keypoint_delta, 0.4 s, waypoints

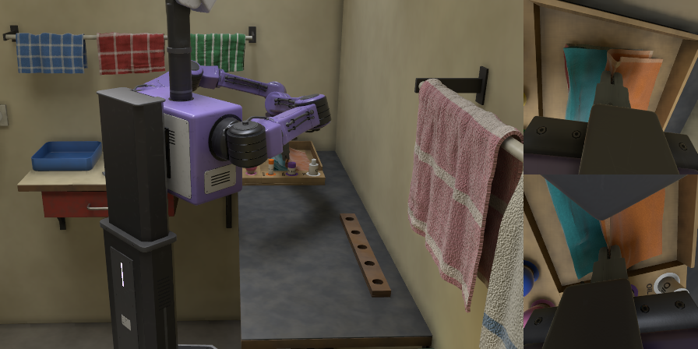R 92 668 2031, 14 96 23, 99 -16 4, 2. L 84 668 2214, 14 96 23, 99 -16 5, 2. Base. Camera 735, 0 34 94, 100 -1 0

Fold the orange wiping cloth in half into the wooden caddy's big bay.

R488515500495499499487502498 L490514500484504499493500499 B500500500
